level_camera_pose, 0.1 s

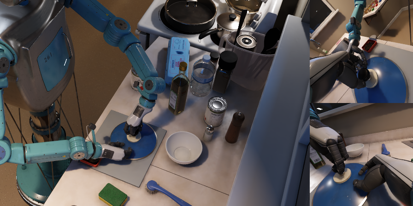R -32 1410 919, 42 62 66, 85 -1 -53, 9, tips 18 29 124, 16 64 124, 6 44 73. L -1 1370 975, 0 100 0, 56 0 83, 15, tips 1 -26 124, 30 -67 126, 6 -44 70. Camera 1448, 5 77 63, 100 -6 0
R492852480542562566585499447009t500500500i500500500m500500500 L500842494500600500556500583015t500500500i500500500m500500500

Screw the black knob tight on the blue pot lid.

R492854480541563566585500448014t497497501i499503501 L500843494500600500556500583000t497491499i502507499m500500499
